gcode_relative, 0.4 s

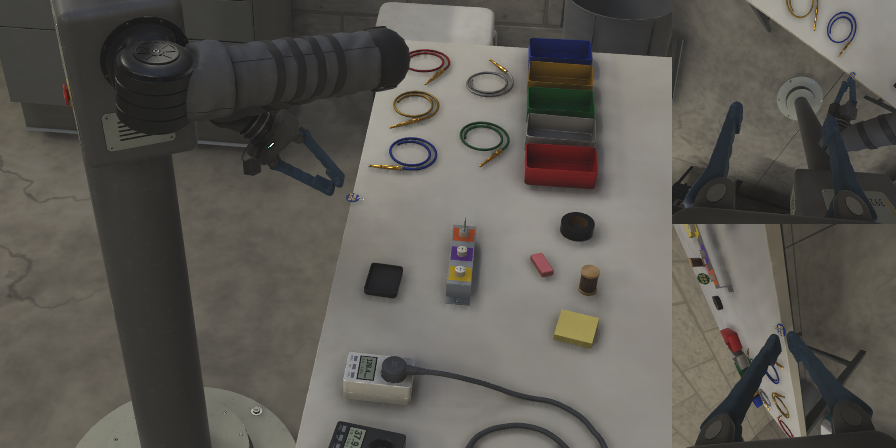R 353 -47 28, 68 -32 -66, -60 27 -75, 10. L 340 213 346, 0 0 -100, -8 -100 0, 124. Camera -94 -1564 1250, 22 74 -64, 95 -30 -1

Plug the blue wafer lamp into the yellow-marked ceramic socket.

T1 G91 G1 X3.2 Y-1.3 Z-5.3 A-1.6 B-4.4 C-0.2 S10.5
T2 G91 G1 X0.0 Y0.1 Z0.0
